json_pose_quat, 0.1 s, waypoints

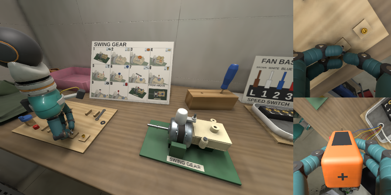R 335 -332 327, -1 0 -100, 67 -74 0, 36, tips 0 -26 145, 12 26 146, -12 26 146. L 377 274 31, 0 0 -100, -81 -59 0, 0, tips 0 10 130, 12 -8 131, -12 -6 130. Base. Head 5 32. Camera 197 8 287, 84 8 -53, 9 -100 0
{"right": {"position": [0.335, -0.332, 0.327], "rotation": [0.001, 0.933, 0.360, -0.004], "gripper": 0.036, "thumb": [0.000, -0.026, 0.145], "index": [0.012, 0.026, 0.146], "middle": [-0.012, 0.026, 0.146]}, "left": {"position": [0.377, 0.274, 0.031], "rotation": [0.002, -0.891, 0.455, -0.001], "gripper": 0.000, "thumb": [0.000, 0.010, 0.130], "index": [0.012, -0.008, 0.131], "middle": [-0.012, -0.006, 0.130]}, "base": [0.000, 0.000, 0.000], "head": [0.094, 0.560]}

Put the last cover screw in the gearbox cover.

{"right": {"position": [0.335, -0.332, 0.329], "gripper": 0.021, "thumb": [0.000, 0.004, 0.132], "index": [0.012, 0.002, 0.138], "middle": [-0.012, 0.001, 0.137]}, "left": {"position": [0.377, 0.274, 0.053], "rotation": [0.002, -0.888, 0.460, 0.001], "thumb": [0.000, 0.010, 0.128], "index": [0.012, -0.005, 0.130]}, "head": [0.081, 0.543]}
